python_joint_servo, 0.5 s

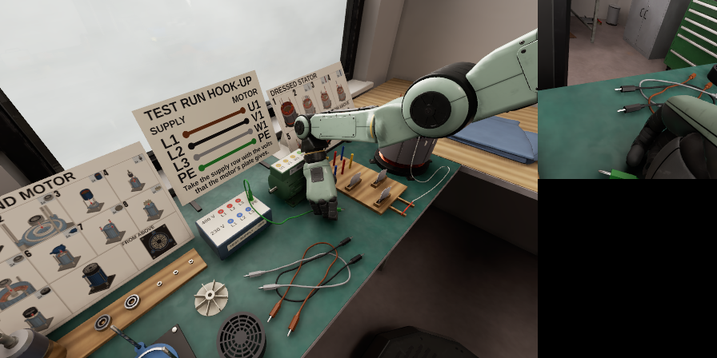R joints 5 41 27 15 -103 -127, 536 -14 803, -21 -23 -95, -61 79 -5, 8, tips 22 37 128, 24 76 130, 8 52 89, -13 48 79. Torso joints 751. Camera 272 431 1362, 60 -47 -65, -66 -75 -7
arm.servo_j([0.080, 0.717, 0.467, 0.257, -1.796, -2.221])
arm.gripper.move(0.008)
arm.move_thumb(0.022, 0.037, 0.128)
arm.move_index(0.024, 0.076, 0.130)
arm.move_middle(0.008, 0.052, 0.089)
arm.move_ring(-0.013, 0.048, 0.079)
torso.move(0.751)

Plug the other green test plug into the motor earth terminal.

arm.servo_j([0.064, 0.743, 0.414, 0.225, -1.772, -2.318])
arm.gripper.move(0.001)
arm.move_thumb(0.022, 0.041, 0.128)
arm.move_index(0.025, 0.071, 0.130)
arm.move_middle(0.007, 0.053, 0.089)
